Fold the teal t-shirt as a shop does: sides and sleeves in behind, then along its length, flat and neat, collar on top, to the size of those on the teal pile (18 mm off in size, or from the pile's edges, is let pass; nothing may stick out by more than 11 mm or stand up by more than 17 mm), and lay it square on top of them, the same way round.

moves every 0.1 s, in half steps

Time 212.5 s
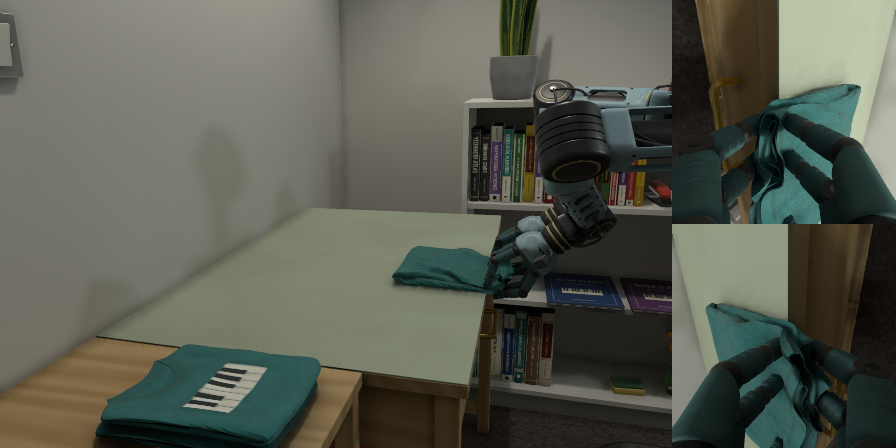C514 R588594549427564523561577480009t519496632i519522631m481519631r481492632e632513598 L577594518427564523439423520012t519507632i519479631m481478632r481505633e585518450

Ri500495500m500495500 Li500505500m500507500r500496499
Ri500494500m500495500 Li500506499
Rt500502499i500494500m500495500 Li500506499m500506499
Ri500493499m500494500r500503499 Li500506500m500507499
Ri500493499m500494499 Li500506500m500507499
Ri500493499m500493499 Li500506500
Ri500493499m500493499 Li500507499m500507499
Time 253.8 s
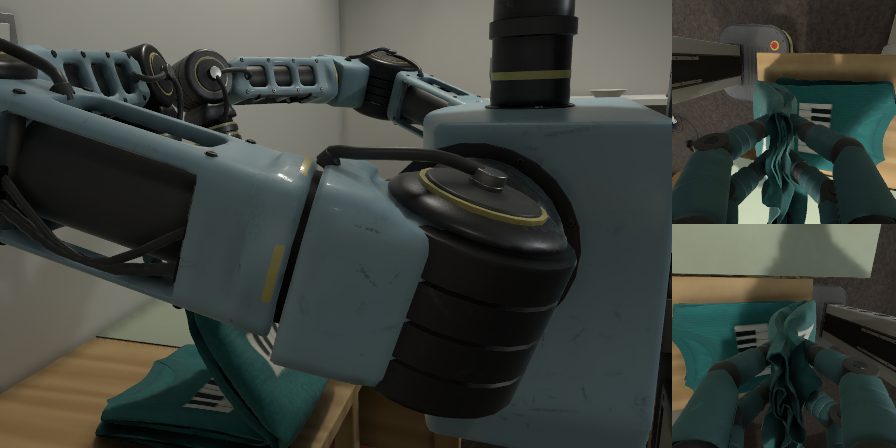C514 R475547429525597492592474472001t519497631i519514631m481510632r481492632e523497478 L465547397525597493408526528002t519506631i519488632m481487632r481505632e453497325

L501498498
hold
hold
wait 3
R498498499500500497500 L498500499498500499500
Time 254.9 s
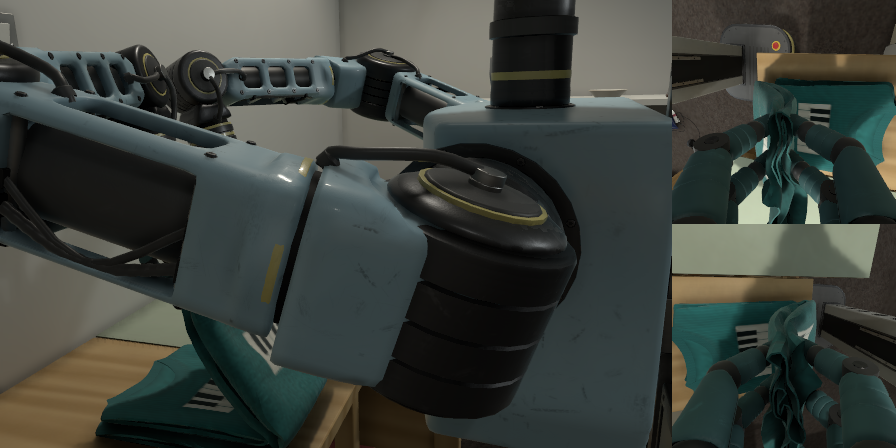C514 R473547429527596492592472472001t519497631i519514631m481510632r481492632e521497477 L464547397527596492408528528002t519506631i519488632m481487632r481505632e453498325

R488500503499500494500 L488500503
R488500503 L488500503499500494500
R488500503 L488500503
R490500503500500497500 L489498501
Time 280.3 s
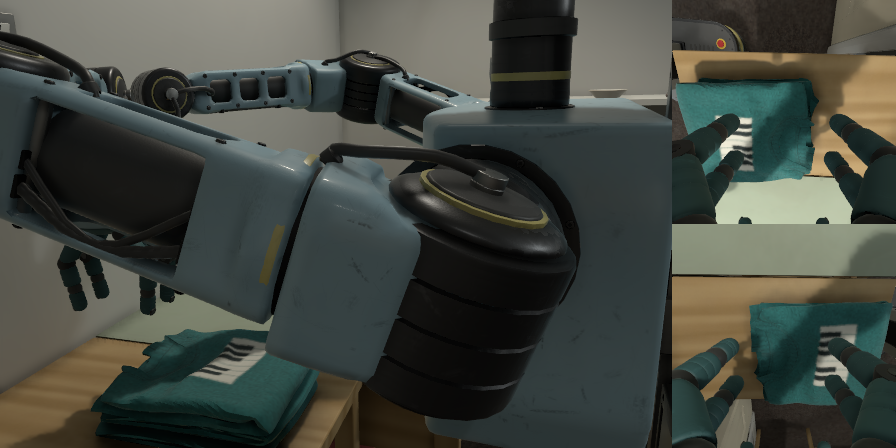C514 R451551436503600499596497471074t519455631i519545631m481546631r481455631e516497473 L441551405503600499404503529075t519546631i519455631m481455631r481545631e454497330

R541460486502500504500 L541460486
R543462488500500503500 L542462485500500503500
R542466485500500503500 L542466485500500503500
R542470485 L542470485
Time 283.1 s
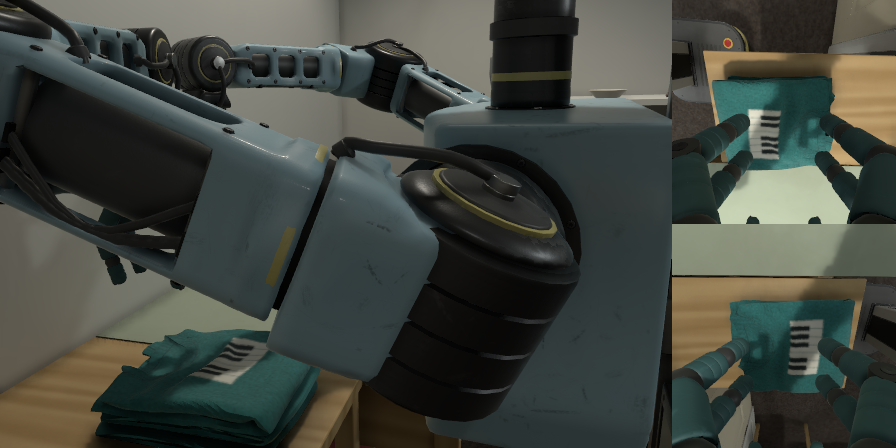C514 R462544433500600499596500471055t519464631i519536631m481536631r481464631e524494478 L452544401501600501404500529056t519537631i519464631m481464631r481536631e455492324

R473528509t500505500i500495500m500495500r500505500 L474528508t500495500i500505500m500505500r500495500
R473530509499500502500t500505500i500495500m500495500r500505500 L474530508t500495500i500505500m500505500r500495500
R474532508t500505500i500495500m500495500r500505500 L474532508t500495500i500505500m500505500r500495500
R474534508499500502500t500505500i500495500m500495500r500505500e487510495 L475534506503500500500t500495500i500505500m500505500r500495500
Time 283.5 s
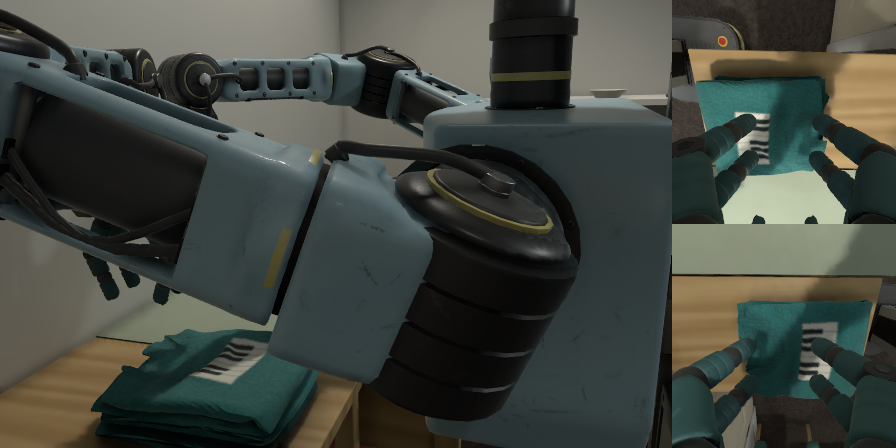C514 R457549435500600498596500471044t519470631i519530631m481531631r481470631e522496477 L448549403501600502404500529045t519531631i519470631m481470631r481530631e454494325

R475536509497500500500t500506500i500495500m500495500r500505500 L476536504t500495500i500505500m500505500r500495500
R475538509t500506500i500495500m500495500r500505500 L476538504t500494500i500505500m500505500r500495500
R478538508498500503500t500506500i500495500m500495500r500505500 L478540506503500500500t500494500i500506500m500506500r500495500
R479540507t500506500i500495500m500495500r500505500 L481540505t500494500i500506500m500506500r500495500
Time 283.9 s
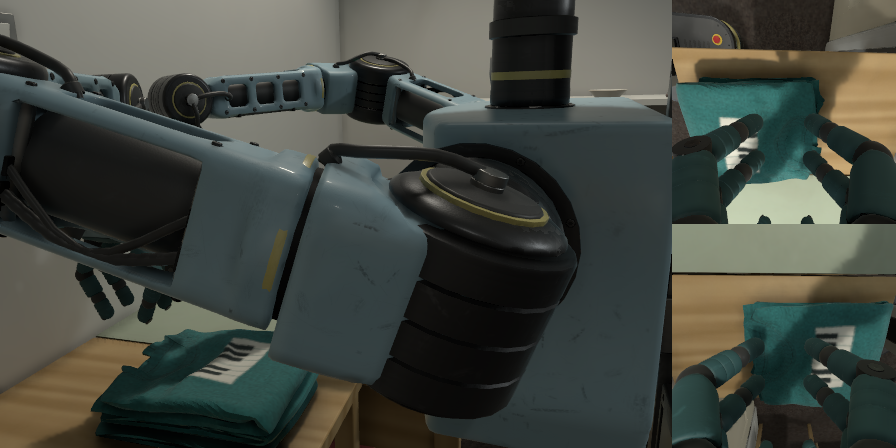C514 R453555436500600497596499471031t519477631i519524631m481525631r481475631e519498476 L444555404502600503404501529032t519524631i519476631m481475631r481525631e453498326

R481540505t500506500i500495500m500495500r500505500 L481540505504500501500t500494500i500506500m500506500r500495500
R484542505499500502500t500506500i500495500m500495500r500505500 L482542504t500494500i500506500m500506500r500495500
R484544505497500500500t500506500i500495500m500495500r500505500 L485542503t500494500i500506500m500506500r500495500
R486542505t500506500i500495500m500495500r500505500 L488544503503500500500t500494500i500506500m500506500r500495500
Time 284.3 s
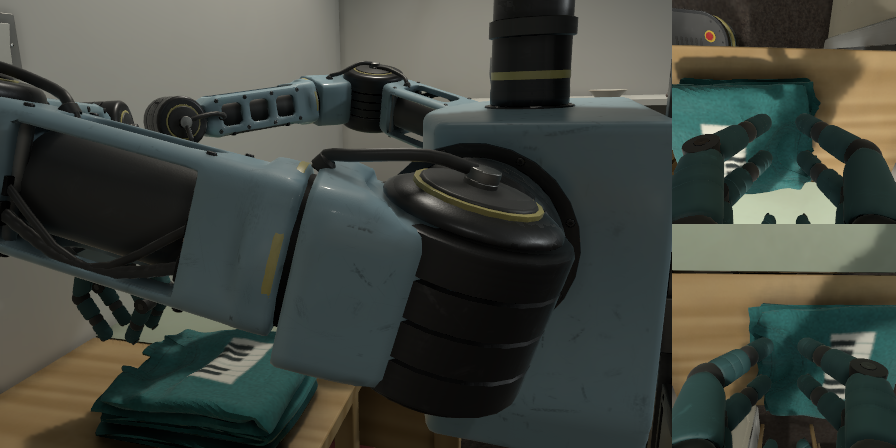C514 R449562438499600496596500471018t519485631i519519631m481519631r481481631e518502476 L440562405502600504404500529018t519516631i519483631m481482631r481519631e452501327

R488542506t500506500i500495500m500495500r500505500 L488542503t500494500i500506500m500506500r500495500
R489540504499500502500t500506500i500495500m500495500r500505500 L490542503t500494500i500506500m500506500r500495500
R492540501t500506500i500495500m500495500r500505500 L492540501t500494500i500506500m500506500r500495500
R493538502499500502500t500506500i500495500m500495500r500505500 L494538501503500500500t500494500i500506500m500506500r500495500
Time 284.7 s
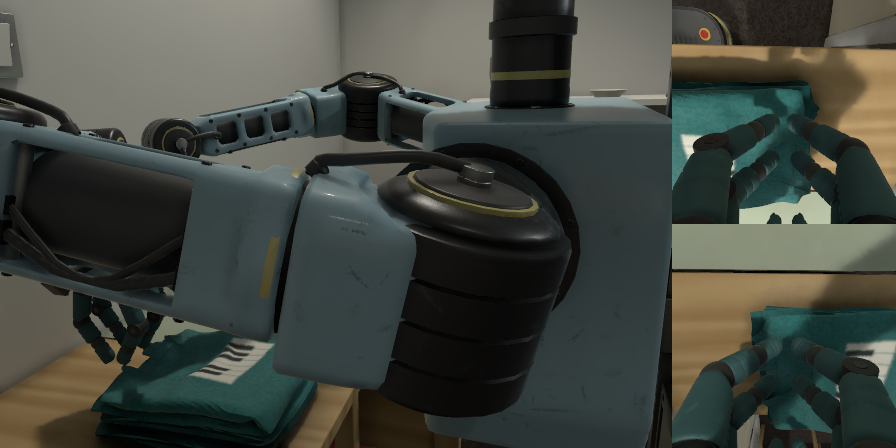C514 R447569438499600495596500471005t519492631i519513631m481514631r481487631e516505476 L438569405502600505404500529003t519509631i519489631m481489631r481513631e451505328

R494536501499500502500i500495500m500495500r500505500 L494536501t500495500i500506500m500506500r500495500
R496534502i500495500m500495500r500505500 L496534499i500505500m500505500r500495500
R497532500499500502500i500495500m500495500r500505500 L497532500r500495500
R498528499i500495499m500495500r500505500 L498528499i500503499
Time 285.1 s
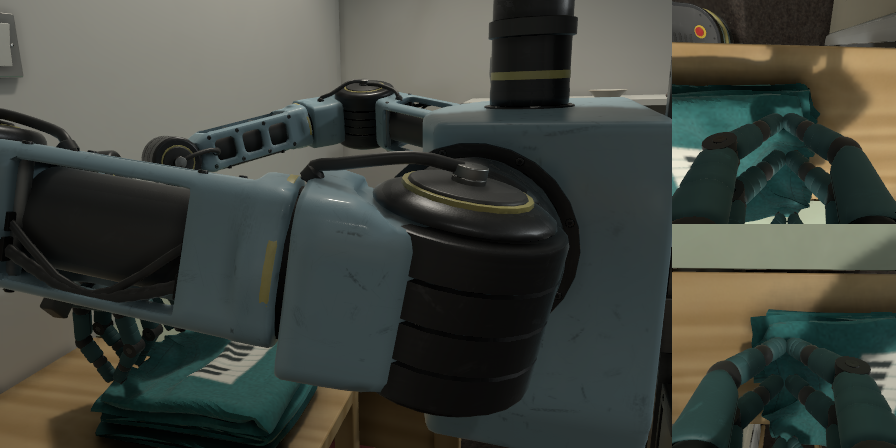C514 R446574439498600494596500471000t519495632i519509632m481508631r481492631e515508476 L437574406502600506404501529000t519506632i519493632m481494632r481509632e451508328

R498518499t500504498i500494497m500495498r500505498 L500518500502500501500t500496498i500506497m500505498r500496498
R501508498m500496498r500504498 Lm500504498r500497498
Ri500495498 L501502498i500506498m500505498
Ri500494498m500496498r500504498 Li500507497r500496498
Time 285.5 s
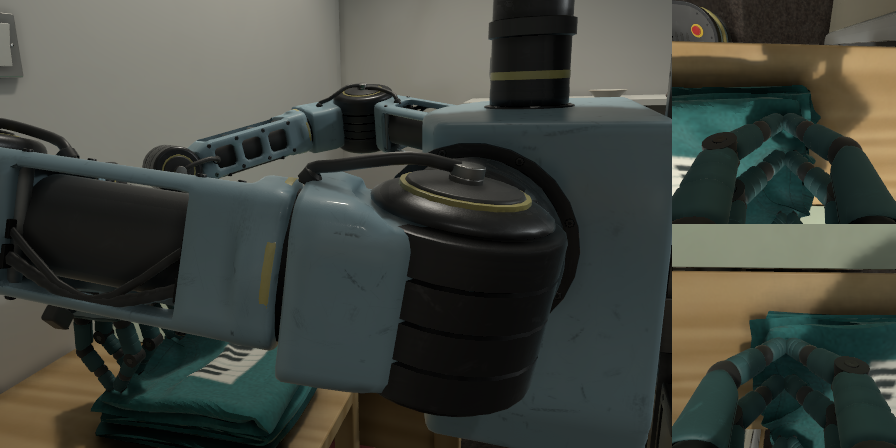C514 R446577439498600494596500471000t519496631i519508631m481507631r481494631e515509476 L437577406502600507404500529000t519505632i519493632m481495632r481508631e451509328

Lt500496498m500505498
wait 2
Lm500506497r500495498
hold
Rt500503498i500495497
Lt500497498i500506497m500505498
R501500498 L501500498
R501504498t500503499i500495498 L501504498
R501506498t500502499 L501506498
R501510498 L501510498r500496498
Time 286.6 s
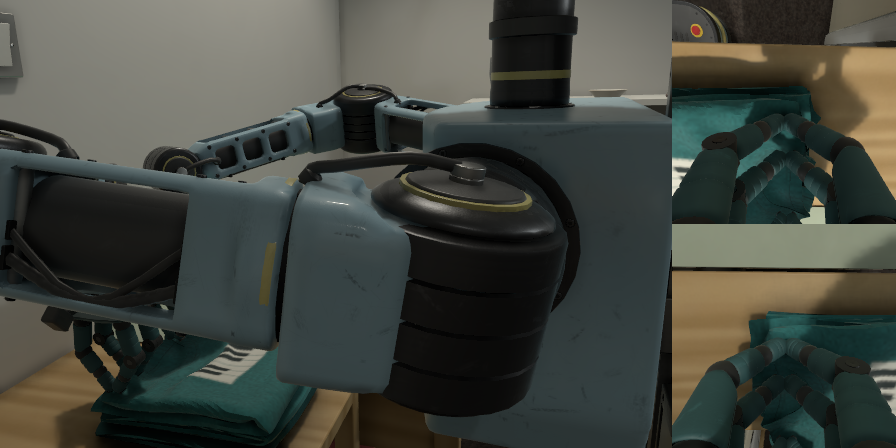C514 R446577439498600494596500471000t519495631i519508631m481507631r481494631e515509476 L437577406502600507404500529000t519506631i519494631m481495631r481508631e451509328

R501510498 L501510498i500505498
R501512498t500509496i500489495m500490495r500510495 L501512498t500486493i500519489m500519489r500482490
R503510500t500519490i500475485m500476485r500524485 L503510500t500477486i500532477m500531477r500468479
R502510501t500527482i500463472m500465472r500535472 L503510500t499472481i500538469m500536469r500463471
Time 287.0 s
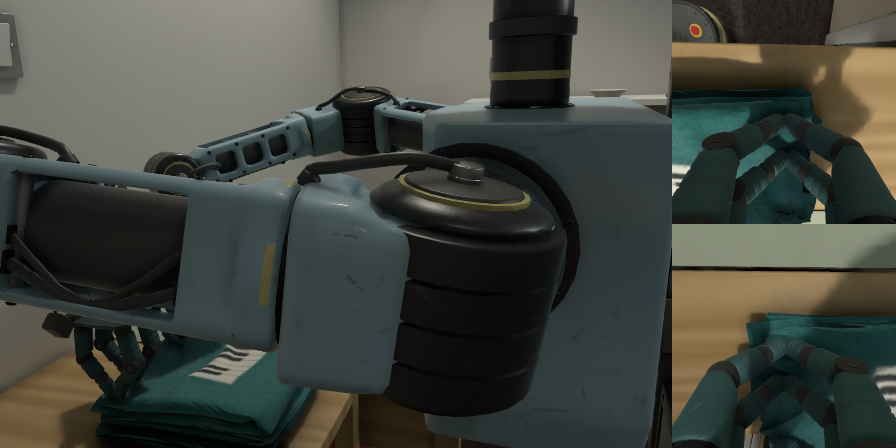C514 R446579439498600494596500471000t519497630i519507631m481506630r481495630e515510476 L437579406502600507404500529000t519504630i519495631m481497631r481507630e451510328

Rt500527482i500463471m500465472r500535472 Lt499473482
R501504498 L501504498
Ri500462471 Lr500464472
Lt500473483i500539470
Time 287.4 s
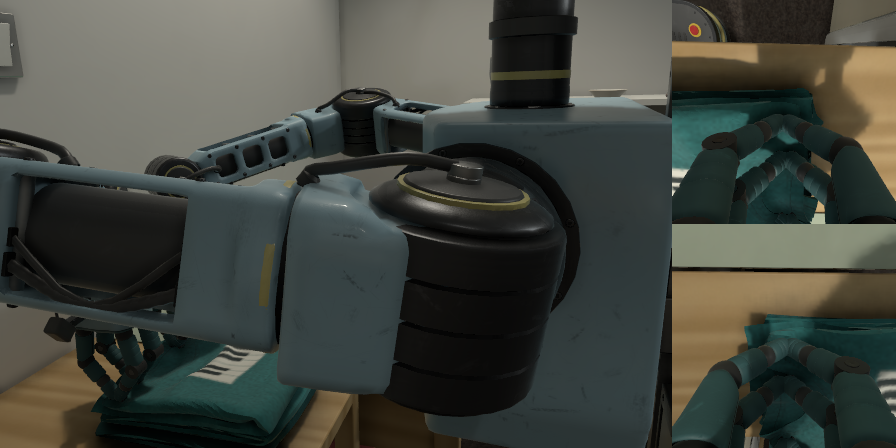C514 R446580439498600494596500471000t519498630i519507631m481505630r481495630e515510476 L437580406502600507404500529000t518504630i519495631m481497630r481507630e451511328

hold
Li500539469m500536470
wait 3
R503502500 L501502498
hold
R501504498 L501504498
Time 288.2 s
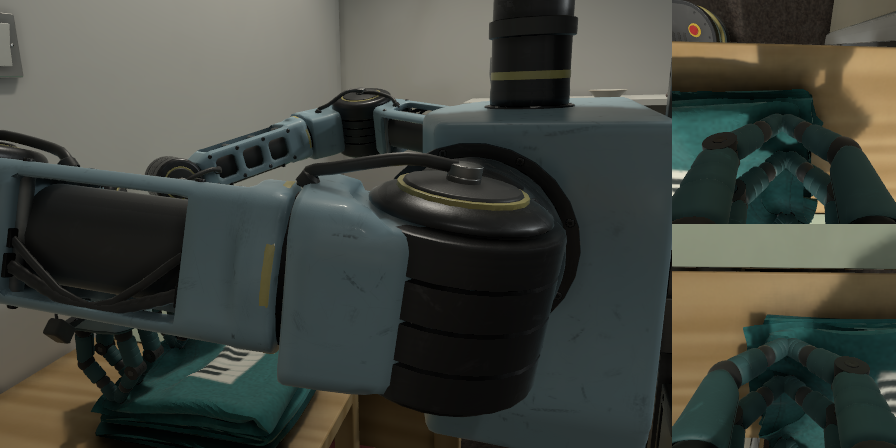C514 R446581439498600494596500471000t519498630i519507631m481505630r481495630e515510476 L437581406502600507404500529000t519503630i519494631m481497630r481507630e450511328

R501502498
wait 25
R500500500
hold
R497500500 L498500499
R497500500 L497500500
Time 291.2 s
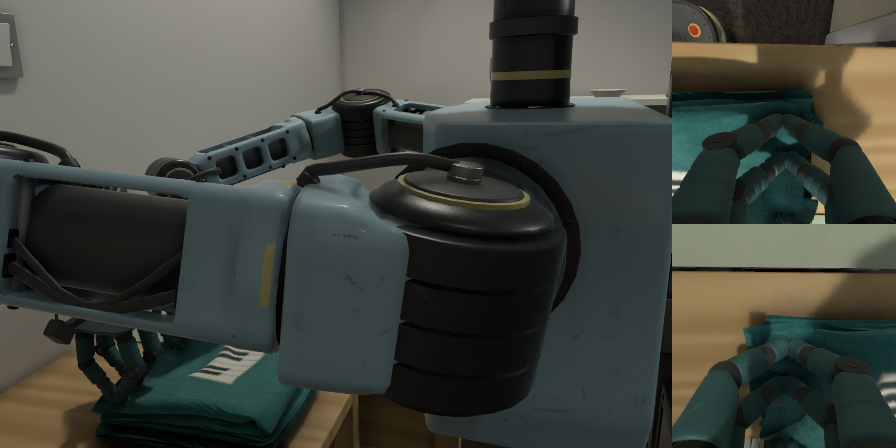C514 R446581439498600494596500471000t519498630i519507631m481505630r481495630e514511476 L437581406502600507404500529000t519503630i519494631m481497630r481507630e450511328

R494500501 L494500501
hold
R496500499 L496500499
R497500500 L497500500
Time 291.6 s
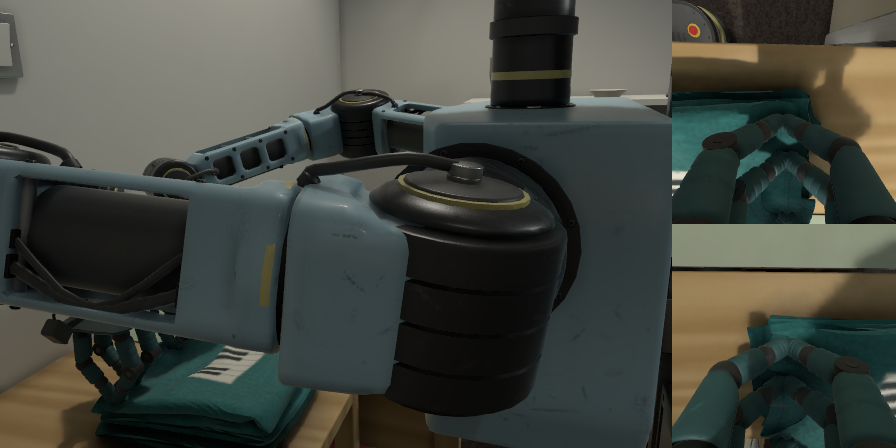C514 R445581439498600494596500471000t519498630i519507631m481505630r481495630e514511475 L436581406502600507404500529000t519503630i519494631m481497630r481507630e451511329

hold
hold
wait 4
R498498499
hold
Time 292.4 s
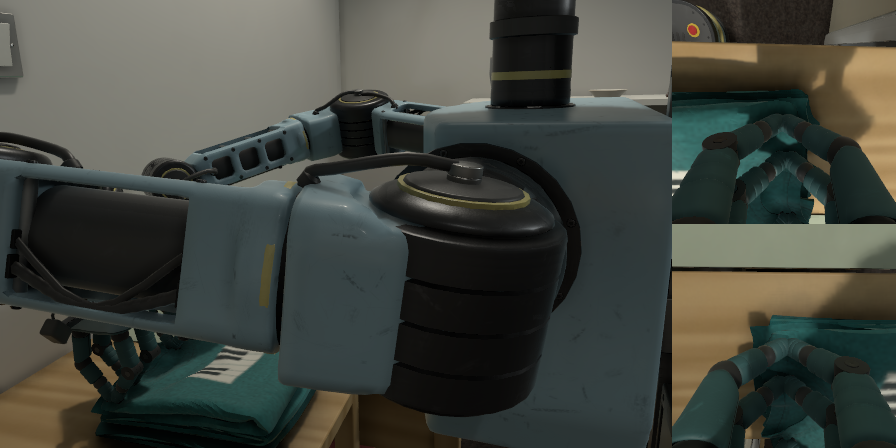C514 R444581439498600494596500471000t519498630i519507631m481505630r481495630e514511475 L436581406502600507404500529000t519503630i519494631m481497630r481507630e451511329

hold
R501500498
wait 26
R500500500 L498500499
hold
R497500500
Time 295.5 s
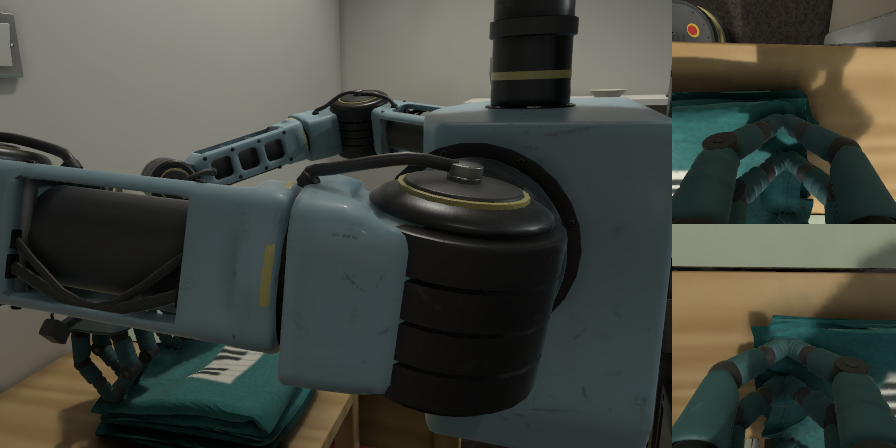C514 R444581439498600494596500471000t519498630i519507631m481505630r481495630e514511475 L436581406502600507404500529000t519503630i519494631m481497630r481507630e451511329

R496500499 L498500499
R494498501 L497500500
hold
R494500501 L497500500
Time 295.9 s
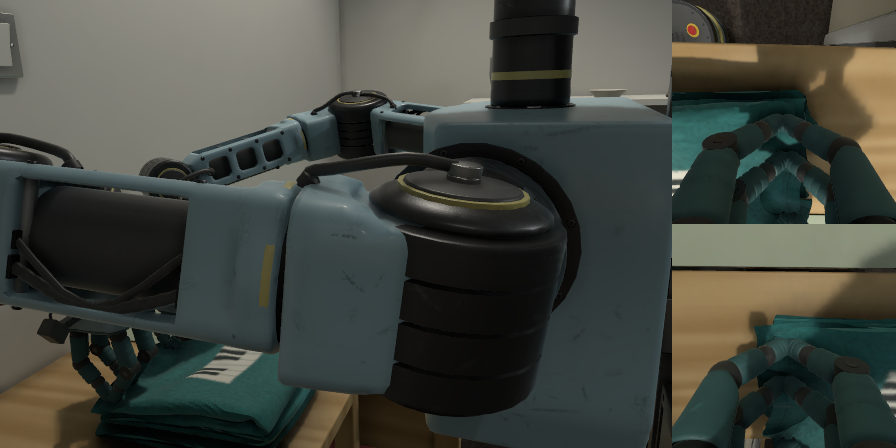C514 R443581440498600494596500471000t519498630i519507631m481505630r481495630e513511474 L435581406502600507404500529000t519503630i519494631m481497630r481507630e451511329

R494500501 L497500500
R494500501 L497500500
R496500502 L497500500
R496500502 L497500500
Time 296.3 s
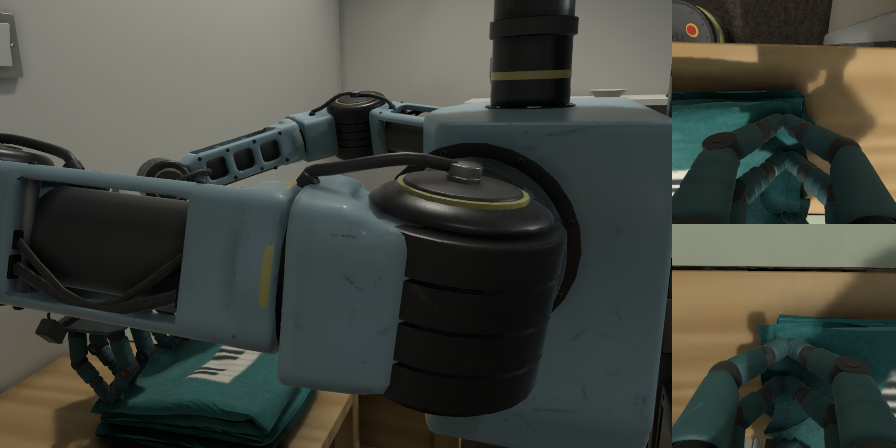C514 R442581440498600494596500471000t519498630i519507631m481505630r481495630e512511474 L435581406502600507404500529000t519503630i519494631m481497630r481507630e451511330

R496500502 L497500500
L497500500
R497498500
hold
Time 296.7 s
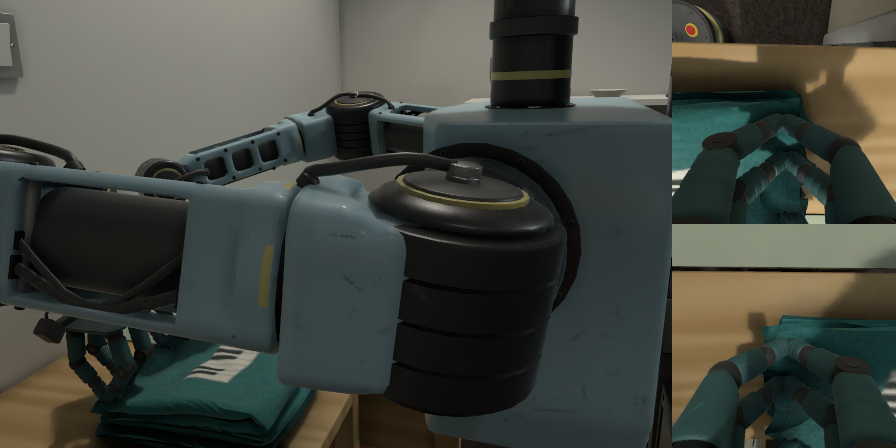C514 R442581440498600494596500471000t519498630i519507631m481505630r481495630e512512473 L434581407502600507404500529000t519503630i519494631m481497630r481507630e451512330

hold
hold
R501500498
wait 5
R500500500 L500500500
R498500499 L498500499
R497500500
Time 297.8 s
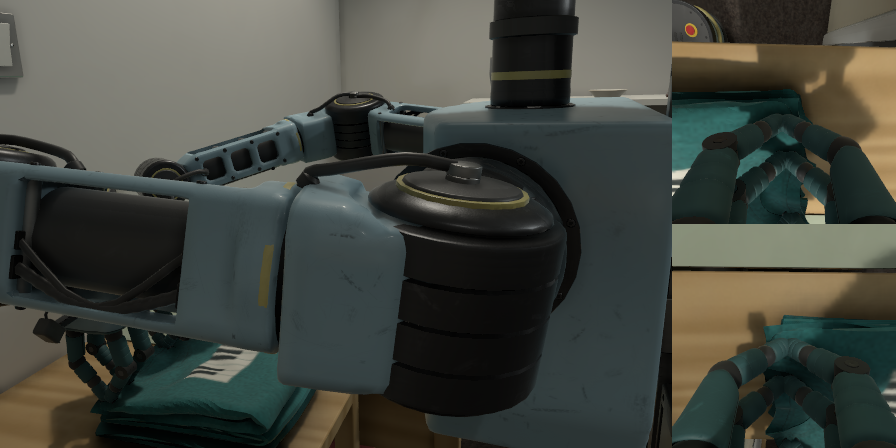C514 R441581440498600494596500471000t519498630i519507631m481505630r481495630e512512473 L434581407502600507404500529000t519503630i519494631m481497630r481507630e451512330

L498500499
hold
R500498500
R501494498 L500496500
R501490498 L500492500
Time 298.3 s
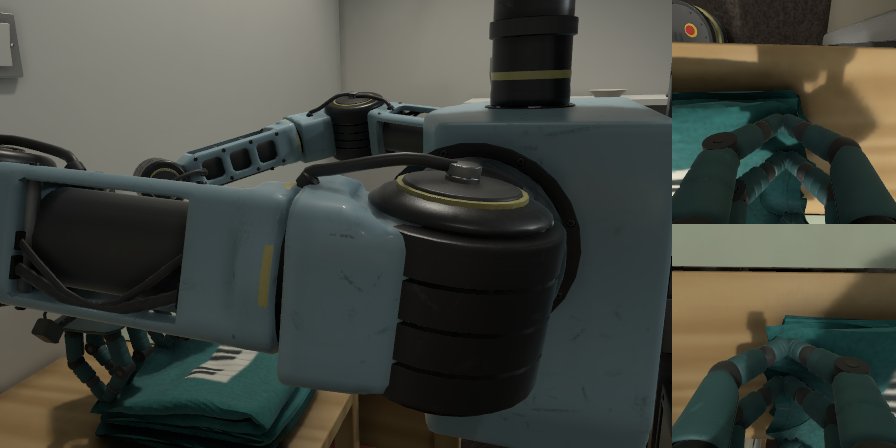C514 R441581440498600494596500471000t519498630i519507631m481505630r481495630e512512473 L433581407502600507404500529000t519503630i519494631m481497630r481507630e451512330

R501484498 L500486500
R501482498 L501482498
R501478498 L501478498
R501478498 L502476497
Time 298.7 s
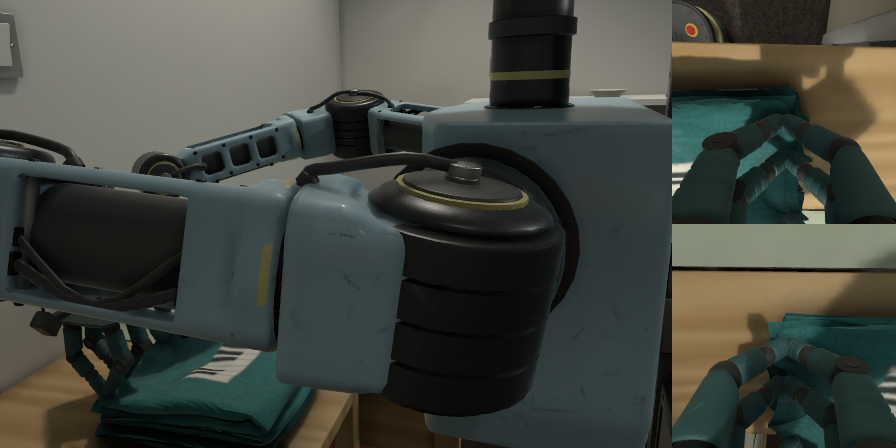C514 R441579440498600494596500471000t519498630i519507631m481505630r481495630e512511473 L433579407502600507404500529000t519503630i519494631m481497630r481507630e451511330

R501478498 L501476498
R501478498 L501478498e503484502
R501480498 L501482498
R501482498t499524483 L501484498t500475482
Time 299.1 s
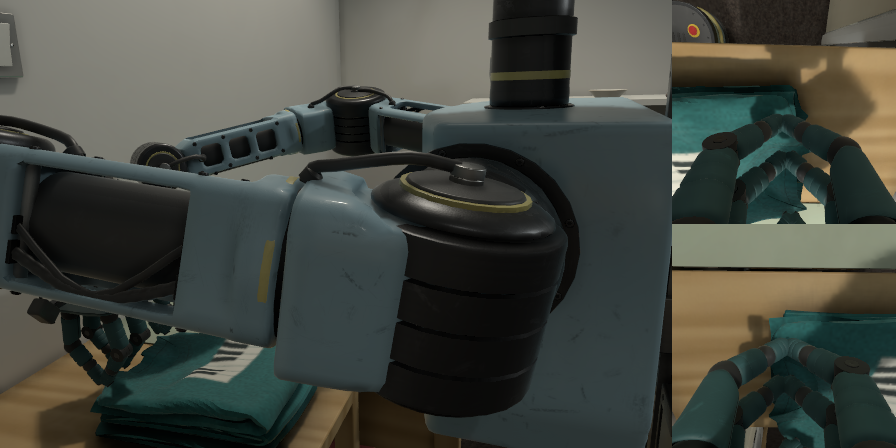C514 R441575440498600494596500471000t519498630i519507631m481505630r481495630e512509473 L433575407502600507404500529000t519503630i519494631m481497630r481507630e451508330

Rt499523483
Rt500518487i500469478m500472480r500527480 Lt500478485i500536472m500533474r500467475
R503496500t500512492i500477486m500481487r500519487 Lt500484489i500529480m500525482r500474483
Rt500505497i500487493m500490494r500510494 Lt500490494i500520488m500517489r500483490
Rt500499500i500497498m500500499r500500499 Lt500496498i500510495m500507496r500493496
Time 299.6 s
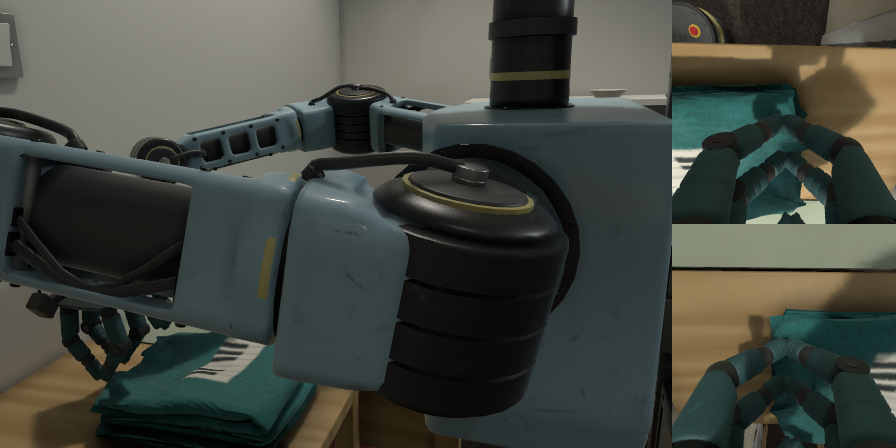C514 R441574440498600494596500471000t519496630i519507630m481506630r481495629e512509473 L433574407502600507404500529000t519505630i519494631m481497630r481507630e451507330

Rt500499500i500499499m500501500r500499500 Lt500500499i500503498m500501499r500499499
Li500503498r500499499
R501498498t500499500i500499500m500500499r500499500 L503496500t500500499i500502498m500501499r500500499
R504490498t500485504i500513504m500514504r500486504 L504488498t500514505i500488504m500486504r500513504
R505480496t500462506i500541506m500541506r500459506 L504478498t500538506i500458506m500457506r500540506
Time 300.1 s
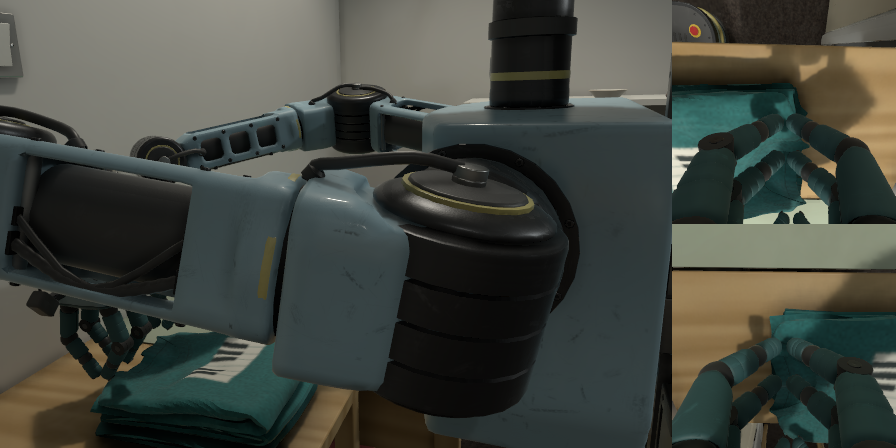C514 R441573440498600494596500471012t519486633i519514633m481514632r481486632e512509473 L433573407502600507404500529010t519514633i519488633m481489633r481515632e451507330

R508470496t500445501i500556501m500553502r500443501 L505470496t500556501i500442501m500440501r500553502
R511464496t500455497i500547497m500547497r500453497e506476499 L507464498t500546496i500450496m500450496r500547496
R511458496503500500500t500474494i500527494e504478498 L508460496497500500500i500471493r500528494
R514456495m500513496r500489496e504476498 L511458496i500489496m500489496r500512496
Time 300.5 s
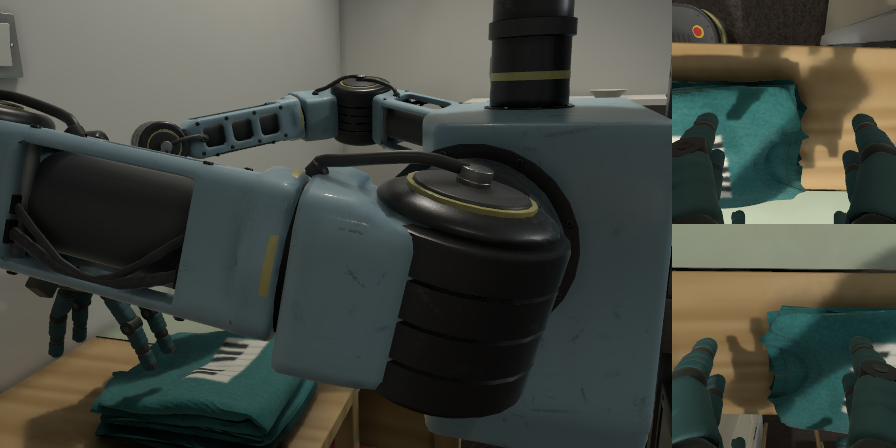C514 R442568440498600494596500471112t519434632i519565633m481565632r481435632e513506474 L434568407502600506404500529112t519567632i519434632m481434632r481565632e452505329

R515454494 L512456494t500502499
R518454494501500498500i500501499m500501499r500499499 L514452495497500500500r500501499
R519452492501500498500t500501500 L515452494t500499500
R523452490 L518452494
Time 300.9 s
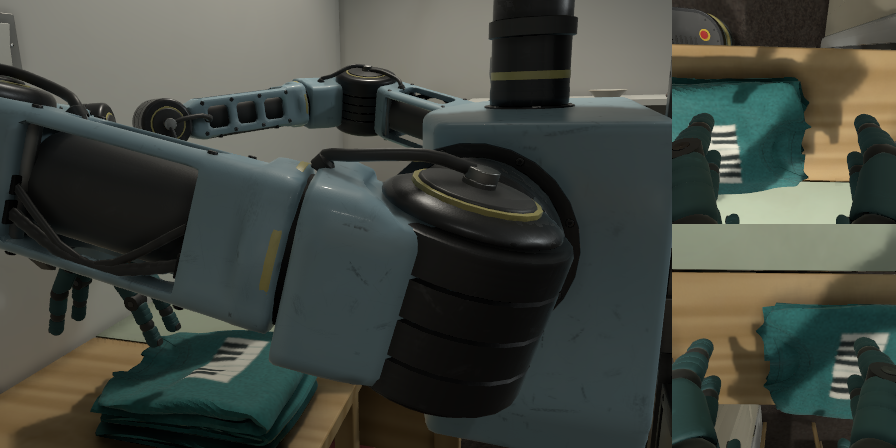C514 R445561439498600495596500471112t519433631i519567631m481567631r481433631e515502474 L436560406502600505404500529112t519567631i519433632m481433632r481567631e452501329

R525452491503500500500r500501500 L521452493497500500500m500500499r500499500
R526452490i500499500m500499500 L525454491i500501499m500501499
R529454489503500500500 L525454491
R530456488 L526456490497500500500
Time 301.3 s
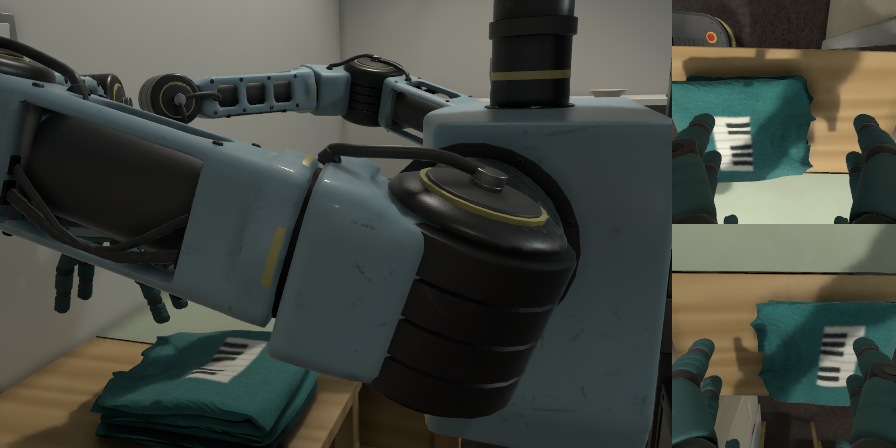C514 R449553438498600496596501471112t519434631i519566631m481566631r481434631e518499475 L440553405501600504404500529112t519567631i519434631m481434631r481566631e453498328

R533460487502500497500 L529458489
R533462487 L531462489497500500500
R534464489502500497500 L534464489
R534466486 L534466489497500500500
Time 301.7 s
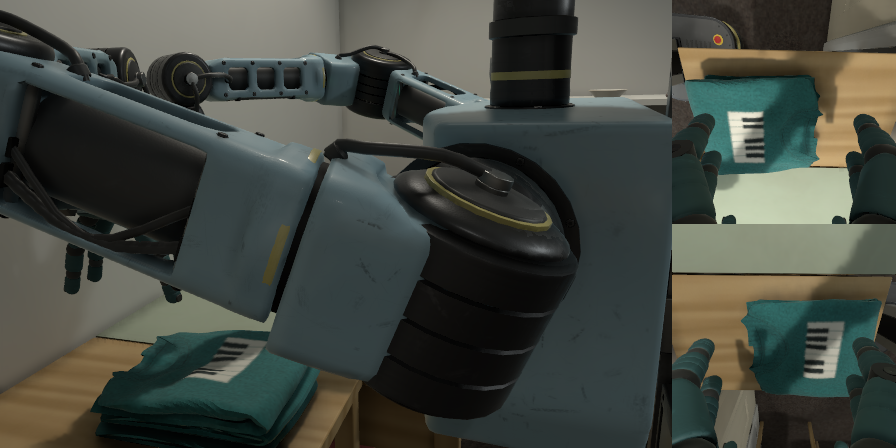C514 R454547436499600498596500471112t519434631i519566631m481566631r481434631e520496476 L444547403501600503404500529112t519567631i519434631m481434631r481566631e454494326

R537470485503500500500 L535470487
R537472485503500500500 L534472489497500500500
R535474487 L536476490
R534478486501500498500 L536478490497500500500
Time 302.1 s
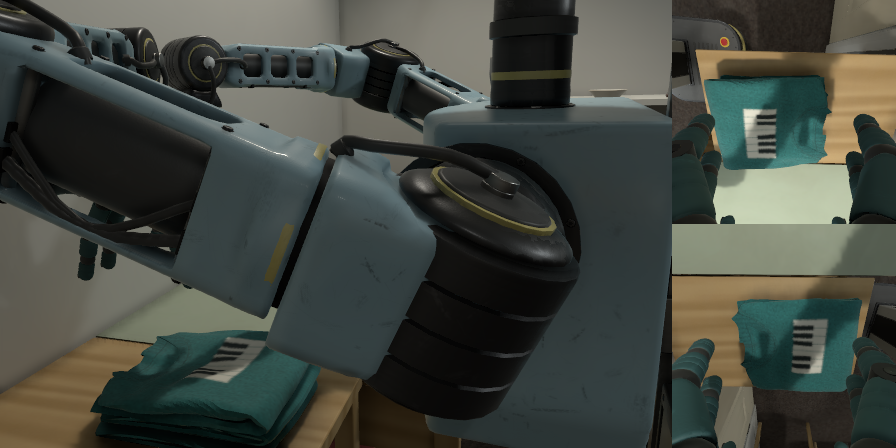C514 R459543434499600499596501471112t519434631i519566631m481566631r481434631e523494477 L450543402500600502404500529112t519567631i519434631m481434631r481566631e455492325

R533480487501500498500 L534482489
R533484487 L533484487
R529486489501500498500 L529486489499500502500
R526488490 L527488491
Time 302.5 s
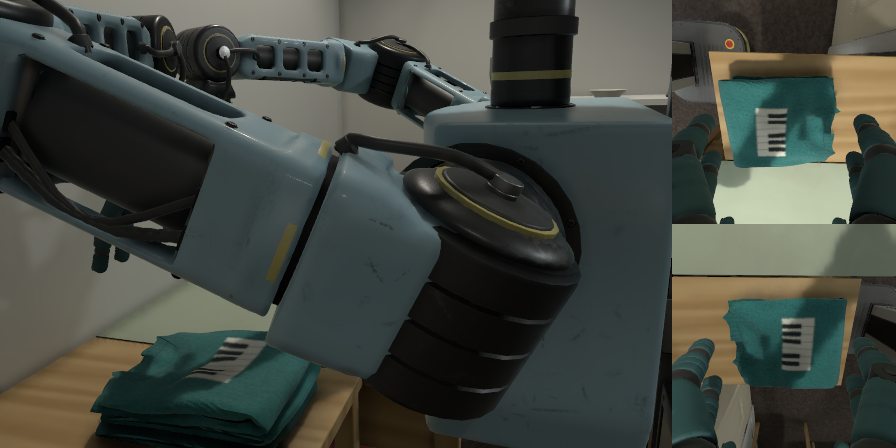C514 R464540432500600499596500471112t519434631i519566631m481566631r481434631e525492478 L455540400500600501404500529112t519567631i519434631m481434631r481566631e456490324

hold
hold
hold
hold
R514496495 L510494490
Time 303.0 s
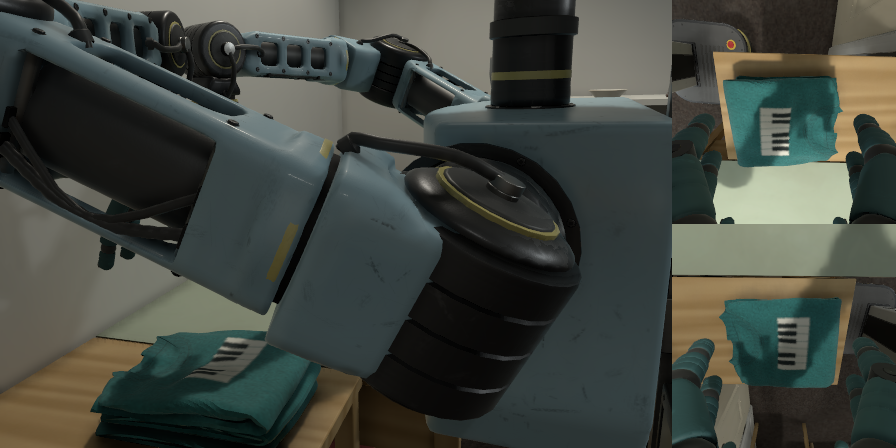C514 R466540432500600500596500471112t519434631i519566631m481566631r481434631e526492478 L456539400500600500404500529112t519567631i519434631m481434631r481566631e456489323

R528490494 L519490479
R542486492e522488507 L527484468
R550482491 L532482462
R557480489 L537480455
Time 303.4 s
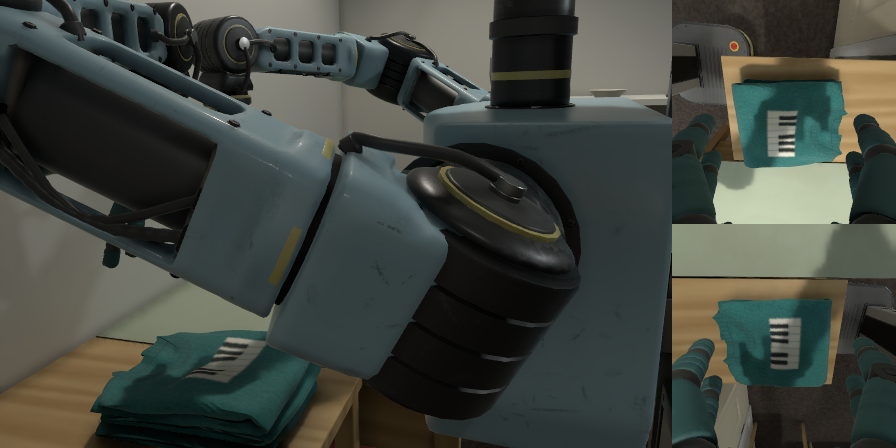C514 R471538431500600500596500471112t519434631i519566631m481566631r481434631e529491480 L460538396500600501404499529112t519567631i519434631m481434631r481566631e456488320

R563478488501500498500 L540478452
R565478488 L542478449498500499500
R568476487 L545478446
R570476489 L546476444
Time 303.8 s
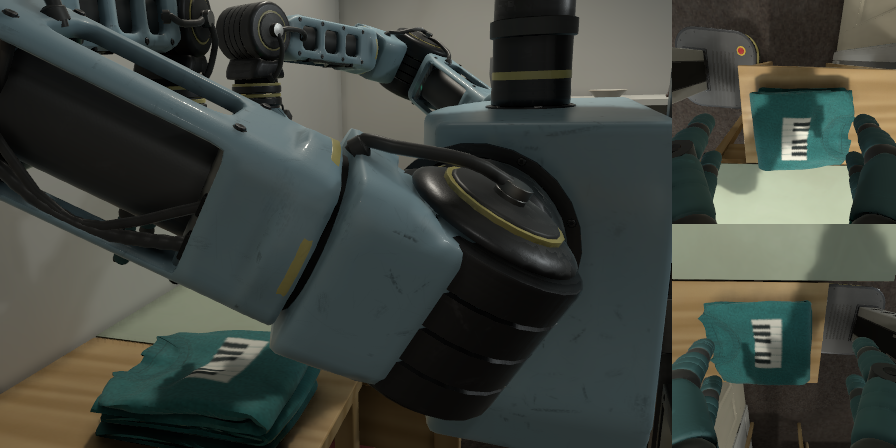C514 R481534429500600500596500471112t519434631i519566631m481566631r481434631e535489482 L466534388499600501404499529112t519567631i519434631m481434631r481566631e457486313

R571476487 L547476446
R571476487 L546476447
R568476487 L545476449
R563478488 L541478451e515488461
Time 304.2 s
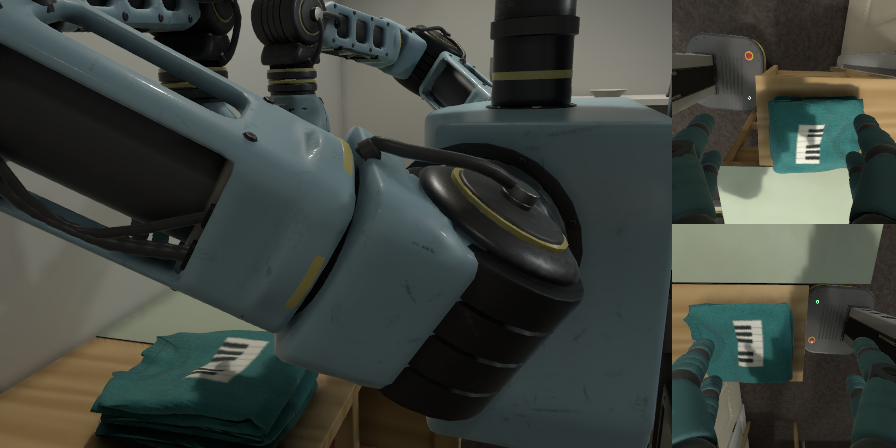C514 R492531427500600500596500471112t519434631i519566631m481566631r481434631e541489484 L473531380499600501404499529112t519567631i519434631m481434631r481566631e459484305

R559480490 L538480454
R551482489 L535482459
R545484492 L529484467
R531488493 L520490478
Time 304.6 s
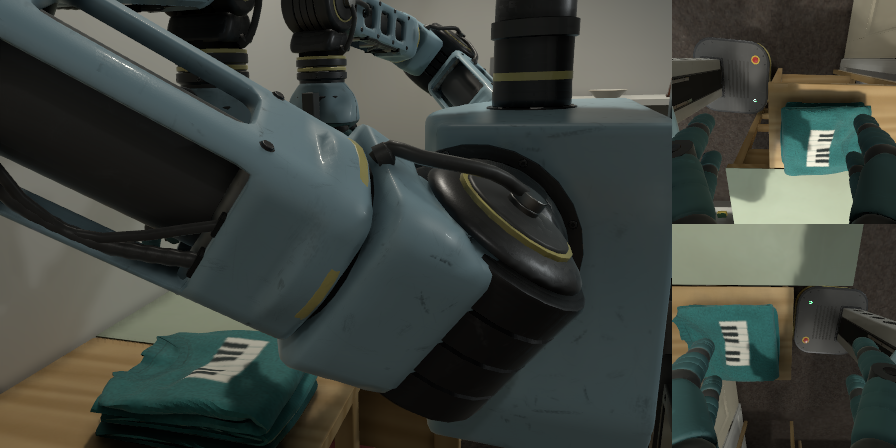C514 R500528426500600500596500471112t519434631i519566631m481566631r481434631e545489485 L479528373500600500404499529112t519567631i519434631m481434631r481566631e461483300

hold
R507498498500500500500
hold
hold
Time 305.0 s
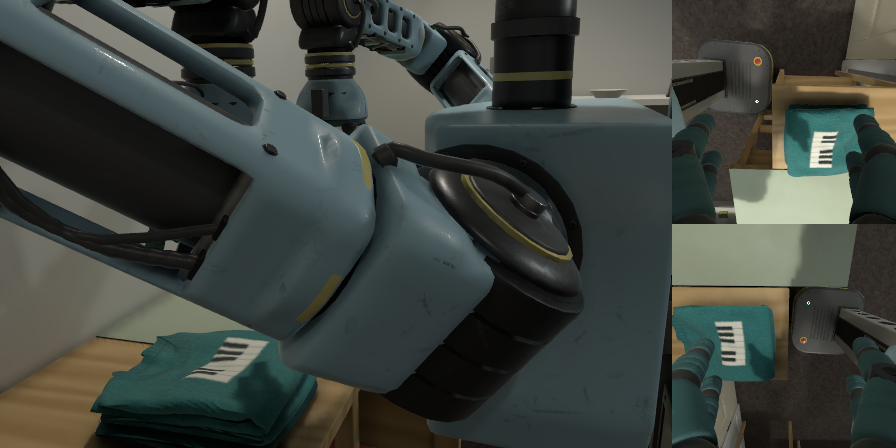C514 R502527425500600500596500471112t519434631i519566631m481566631r481434631e546488485 L480527372500600500404500529112t519567631i519434631m481434631r481566631e461483299

hold
hold
hold
hold
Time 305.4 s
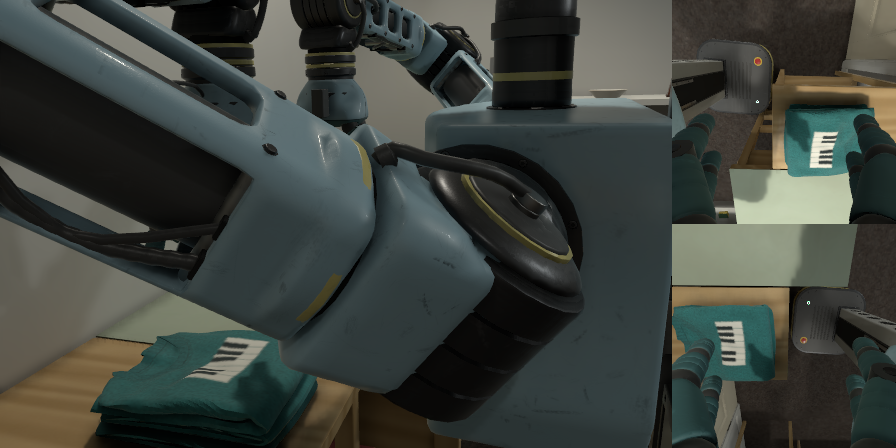C514 R502527425500600500596500471112t519434631i519566631m481566631r481434631e546488485 L480527372500600500404500529112t519567631i519434631m481434631r481566631e461483299

hold
hold
hold
hold
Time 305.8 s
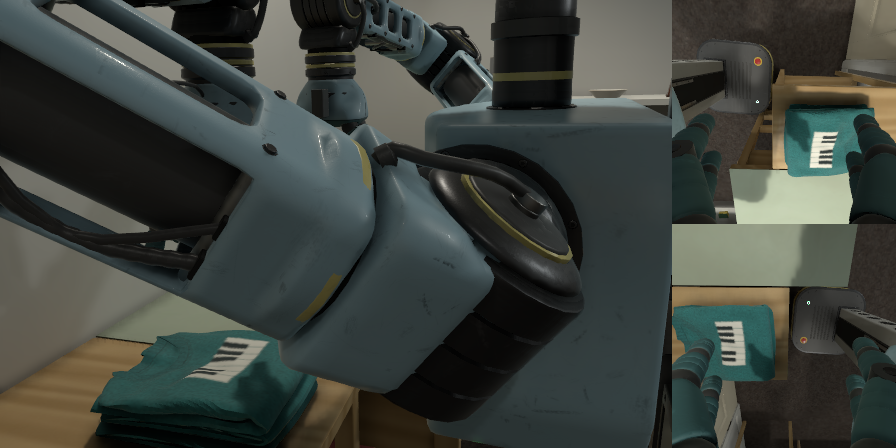C514 R502527425500600500596500471112t519434631i519566631m481566631r481434631e546488485 L480527372500600500404500529112t519567631i519434631m481434631r481566631e461483299

done
